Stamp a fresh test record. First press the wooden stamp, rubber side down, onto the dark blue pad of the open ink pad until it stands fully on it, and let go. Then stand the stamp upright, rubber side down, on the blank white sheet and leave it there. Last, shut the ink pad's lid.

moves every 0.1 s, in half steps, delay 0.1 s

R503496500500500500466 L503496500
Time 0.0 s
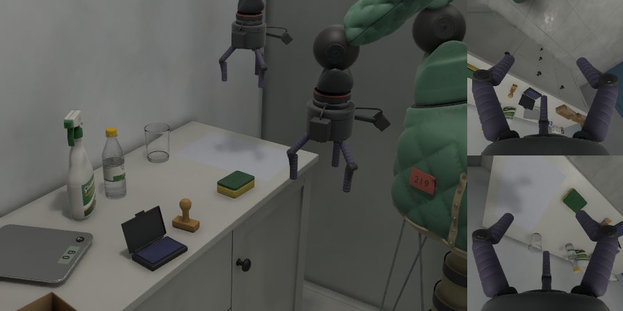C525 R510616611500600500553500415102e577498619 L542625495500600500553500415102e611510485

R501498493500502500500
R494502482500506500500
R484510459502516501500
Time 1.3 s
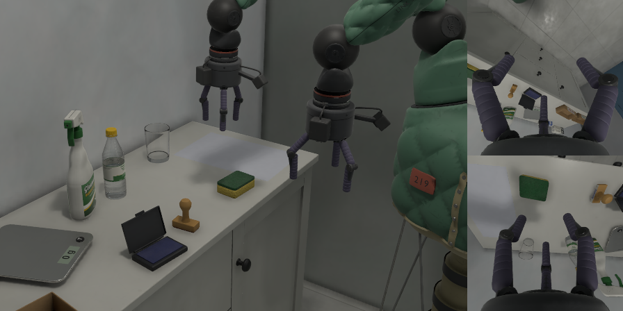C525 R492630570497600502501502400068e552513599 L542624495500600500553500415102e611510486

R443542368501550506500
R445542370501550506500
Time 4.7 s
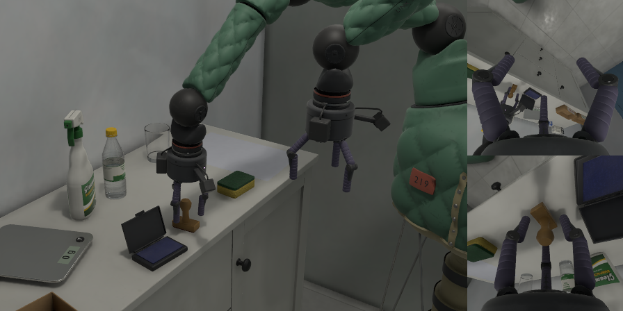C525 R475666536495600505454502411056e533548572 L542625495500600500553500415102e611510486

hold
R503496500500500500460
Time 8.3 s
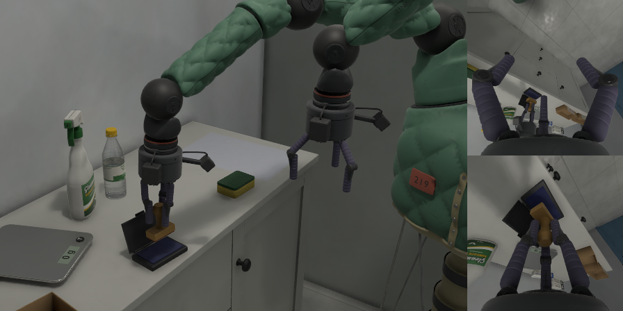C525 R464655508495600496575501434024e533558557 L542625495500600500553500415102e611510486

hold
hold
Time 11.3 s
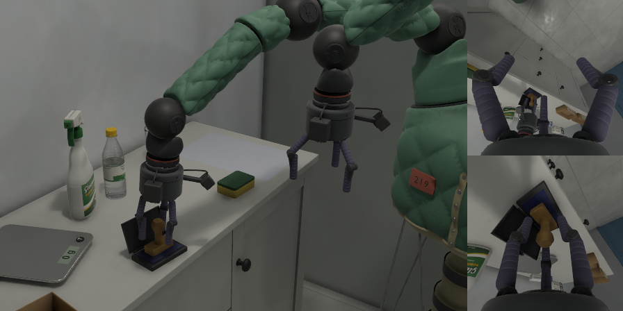C525 R463662508491600496575504434048e533562556 L542625495500600500553500415102e611510486

R504496501500500500460
R504496501500500500460
R504496501500500500460
hold
R502496501
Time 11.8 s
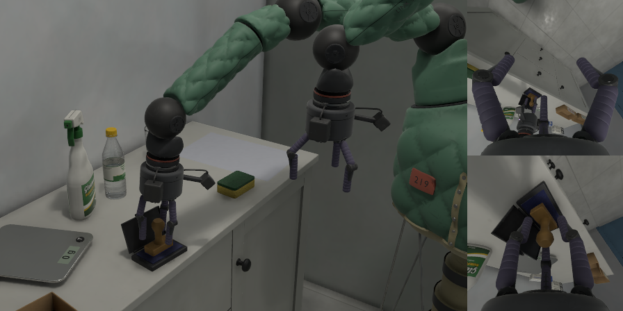C525 R463662508491600496575504434048e533562556 L542625495500600500553500415102e611510486

R502496501500500500460
R502496501500500500470
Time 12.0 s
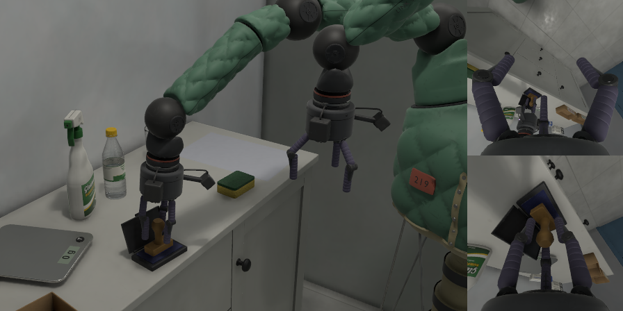C525 R463662508491600496575504434025e533562556 L542625495500600500553500415102e611510486

hold
R503494500
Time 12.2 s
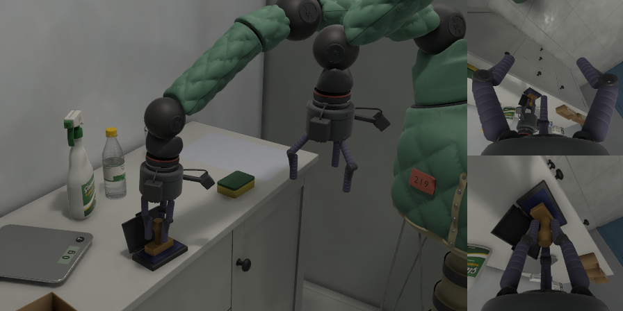C525 R463662508491600496575504434024e533563556 L542625495500600500553500415102e611510486

R507484498
R509466495
R518438494
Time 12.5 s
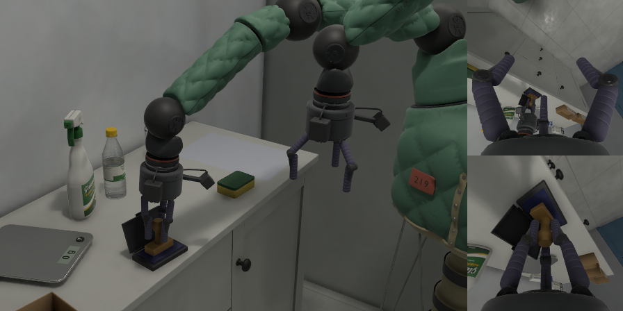C525 R463662508491600496575504434024e533561556 L542625495500600500553500415102e611510486

R528414497
R536408519
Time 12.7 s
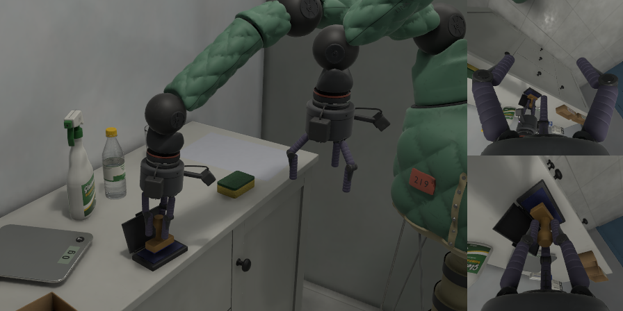C525 R464657507491600496575504434024e534556557 L542625495500600500553500415102e611510486

R543418549
R547444588500500500500
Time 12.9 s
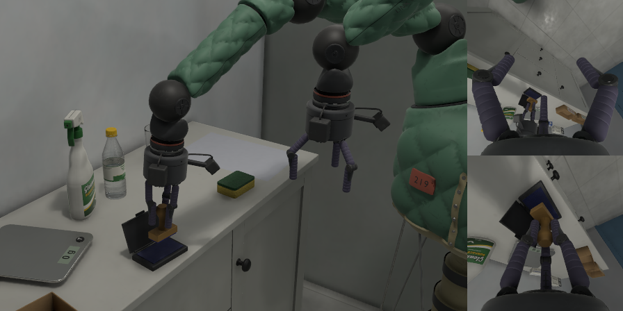C525 R467650508491599496575504434024e536548560 L542625495500600500553500415102e611510486

R549468618
R552486638
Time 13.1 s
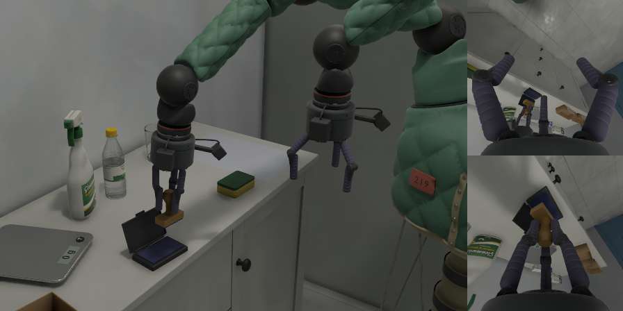C525 R470646515490599496575505434024e537540567 L542625495500600500553500415102e611510486

R551494645
R551498648
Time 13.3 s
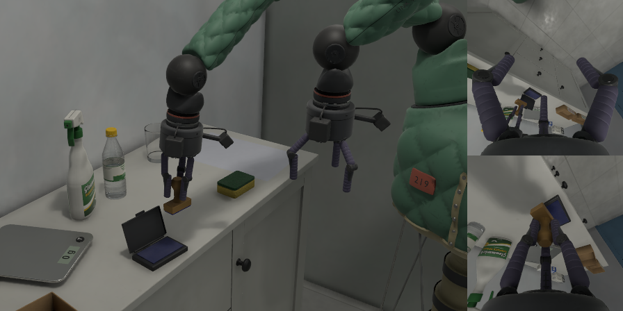C525 R474645526490599495575504434024e538534575 L542625495500600500553500415102e611510486

R551498648
R553500649
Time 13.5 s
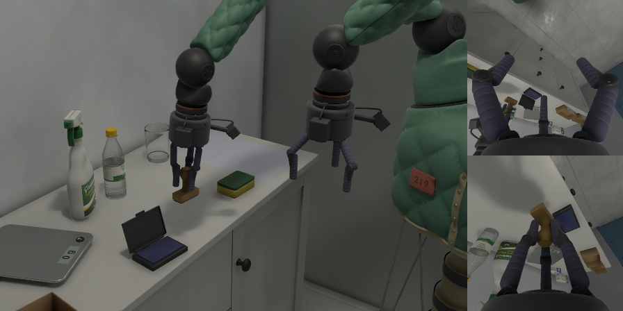C525 R477645537490599495575504434024e540529583 L542625495500600500553500415102e611510486

R551498648
R551498648
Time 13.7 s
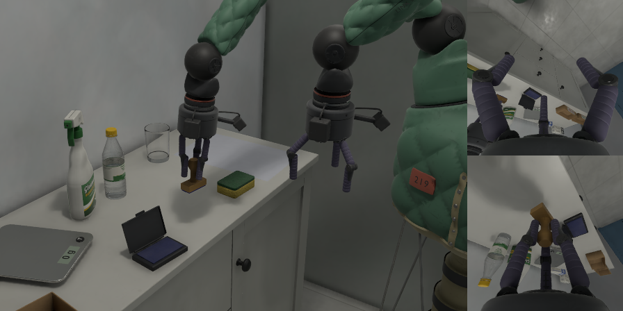C525 R481646549490599495575504434024e543525590 L542625495500600500553500415102e611510486

R551498648e526462587
R553498646
